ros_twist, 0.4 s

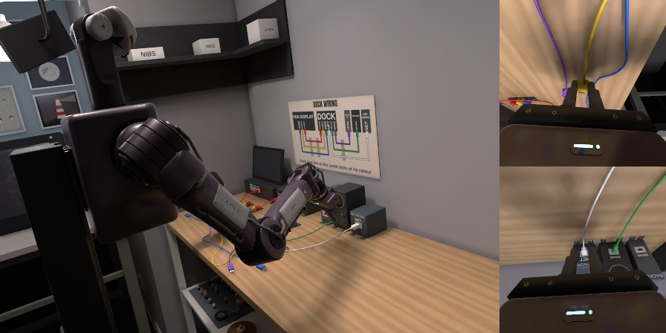R 664 -47 95, 52 -2 -85, 3 100 0, 21. L 420 387 47, 10 38 -92, -97 24 0, 20. Base. Camera -85 -836 554, 48 85 -22, 84 -52 -15

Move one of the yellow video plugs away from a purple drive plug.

right_twist: {linear: {x: 0.000, y: 0.000, z: 0.000}, angular: {x: 0.00, y: 0.00, z: 0.00}}
right_gripper: {position: 0.021}
left_twist: {linear: {x: -0.038, y: -0.004, z: -0.056}, angular: {x: 0.00, y: 0.00, z: 0.11}}
left_gripper: {position: 0.000}
cmd_vel: {linear: {x: 0.000, y: 0.000}, angular: {z: 0.000}}
